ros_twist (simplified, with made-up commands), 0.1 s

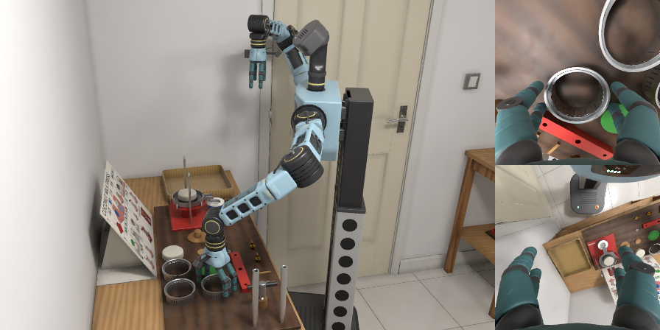R 281 -130 526, 0 0 -100, 0 100 0, 112, tips 19 -66 131, 19 66 131, -19 66 131, -19 -66 131. L 329 533 46, 0 0 -100, 85 -53 0, 94, tips 19 55 131, 19 -56 132, -19 -57 132, -19 57 132. Base. Camera 87 1698 967, 11 -91 -40, -99 -13 1

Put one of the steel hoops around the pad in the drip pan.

right_twist: {linear: {x: 0.000, y: 0.000, z: 0.000}, angular: {x: 0.00, y: 0.00, z: 0.00}}
right_gripper: {position: 0.112}
right_thumb: {thumb_x: 0.000, thumb_y: 0.000, thumb_z: 0.000}
right_index: {index_x: 0.000, index_y: 0.000, index_z: 0.000}
right_middle: {middle_x: 0.000, middle_y: 0.000, middle_z: 0.000}
right_ring: {ring_x: 0.000, ring_y: 0.000, ring_z: 0.000}
left_twist: {linear: {x: 0.000, y: -0.003, z: 0.000}, angular: {x: 0.00, y: 0.00, z: 0.00}}
left_gripper: {position: 0.084}
left_thumb: {thumb_x: 0.000, thumb_y: -0.019, thumb_z: 0.000}
left_index: {index_x: 0.000, index_y: 0.021, index_z: 0.000}
left_middle: {middle_x: 0.000, middle_y: 0.031, middle_z: 0.001}
left_ring: {ring_x: 0.000, ring_y: -0.015, ring_z: 0.000}
cmd_vel: {linear: {x: 0.000, y: 0.000}, angular: {z: 0.00}}
